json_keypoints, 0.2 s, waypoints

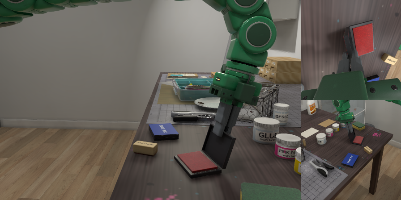R 826 -18 828, -26 -9 -96, -90 -33 27, 8. Camera 718 -626 1036, -8 97 -22, 100 9 0
{"arm": {"points": [857.3, -7.5, 943.7, 838.6, -13.4, 824.5, 813.6, -22.6, 832.1]}}

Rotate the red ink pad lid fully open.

{"arm": {"points": [857.4, -8.3, 943.4, 856.7, -7.6, 818.7, 795.6, -30.0, 837.3]}}
